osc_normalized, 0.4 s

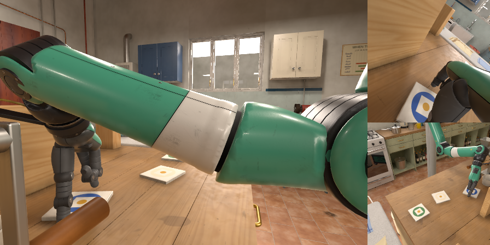R 582 402 27, 2 -1 -100, 91 -41 2, 80, tips 21 -10 153, 21 126 154, 8 54 92. Camera 146 391 216, 88 -46 -10, -47 -88 1

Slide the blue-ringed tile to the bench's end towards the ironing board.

[0.005, 0.000, -0.056, 0.000, 0.000, 0.000, -0.34, 0.000, 0.000, 0.000, 0.000, 0.000, 0.000, 0.000, 0.000, 0.000]
